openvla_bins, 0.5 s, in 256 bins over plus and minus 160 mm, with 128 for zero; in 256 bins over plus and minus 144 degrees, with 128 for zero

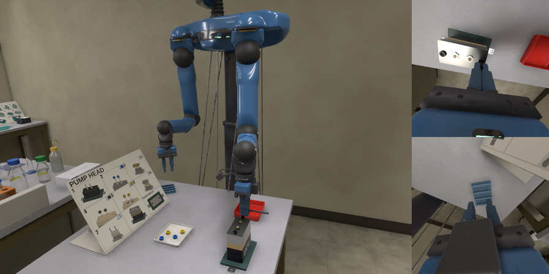R -197 168 1421, 4 96 26, -96 11 -25, 28. L 139 263 962, 4 96 27, 37 -26 89, 5. Base. Camera 659, -4 -96 -26

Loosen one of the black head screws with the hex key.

128 128 128 128 128 128 75 128 127 132 127 101 121 0 128 128 128
